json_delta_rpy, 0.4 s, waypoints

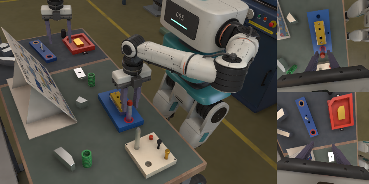R 519 -400 979, 0 0 -100, -94 34 0, 78. L 436 130 950, 0 -1 -100, -100 5 0, 37. Base. Camera 830 757 1634, -43 -64 -64, -85 52 7

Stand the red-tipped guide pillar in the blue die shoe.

{"right": {"position": {"x": 0.0, "y": -0.1, "z": -0.4}, "rotation": {"roll": 0.0, "pitch": -0.1, "yaw": 0.0}}, "left": {"position": {"x": 0.9, "y": -1.0, "z": 42.5}, "rotation": {"roll": 0.1, "pitch": 0.1, "yaw": 0.0}}, "base": {"forward": 0.1, "left": -0.1, "turn_left": 0.0}}
